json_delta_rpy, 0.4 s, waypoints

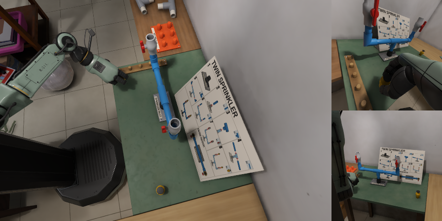R 495 234 83, 26 17 -95, 56 -83 0, 27, tips 20 32 149, 30 79 150, 8 77 150, -13 50 69. Base. Camera 595 -270 821, 8 34 -94, 96 -28 -2

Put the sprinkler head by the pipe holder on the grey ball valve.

{"arm": {"position": {"x": 0.7, "y": -0.8, "z": 6.5}, "rotation": {"roll": 0.0, "pitch": -0.1, "yaw": 0.5}, "grip": 0.12, "thumb": {"thumb_x": 0.0, "thumb_y": 11.8, "thumb_z": -2.9}, "index": {"index_x": -0.3, "index_y": -4.2, "index_z": -1.2}, "middle": {"middle_x": 0.0, "middle_y": -7.1, "middle_z": -3.0}, "ring": {"ring_x": 0.0, "ring_y": 2.0, "ring_z": -1.0}}, "base": {"forward": 0.0, "left": 0.0, "turn_left": -0.1}}
